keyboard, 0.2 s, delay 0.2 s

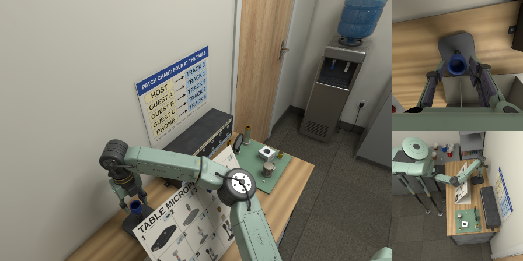R -257 696 447, 0 100 0, 73 0 69, 50. Base. Camera 828, -4 64 77, 100 6 0

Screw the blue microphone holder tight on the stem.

> x16
